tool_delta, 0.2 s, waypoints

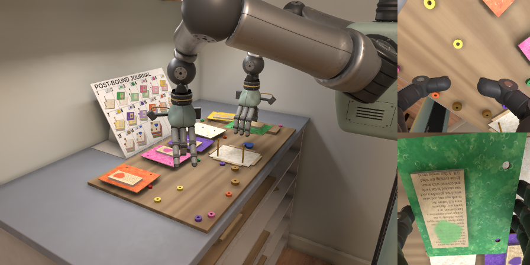R 195 407 1096, 0 100 0, -51 0 -86, 111, tips 0 -66 145, 23 64 147, 0 63 147, -23 63 147. L -46 380 806, -1 100 -1, -15 1 99, 28, tips 0 24 129, 23 -102 129, 0 -22 131, -23 -103 129. Base. Camera 1373, 0 37 93, 100 -1 0

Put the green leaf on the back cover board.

R499533494500500500485t500504501i500499500m500498500r500497501 L500500500500500500499t500499500i500500500m500499500r500500500 B500500500
